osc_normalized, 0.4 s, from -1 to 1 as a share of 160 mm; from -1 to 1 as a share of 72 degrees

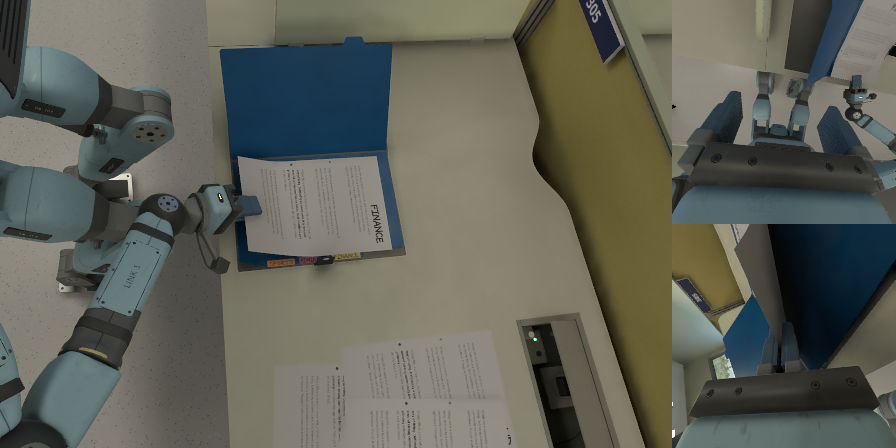R 469 -279 51, 84 23 -49, -48 -13 -87, 2. L 551 78 461, 0 0 -100, 0 -100 0, 94. Camera 487 -632 899, 15 33 -93, 98 -13 11

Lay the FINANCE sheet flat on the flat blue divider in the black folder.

[0.019, 0.001, -0.081, -0.004, 0.003, 0.000, 0.93, 0.000, 0.001, 0.000, 0.000, 0.000, 0.000, -1.00]
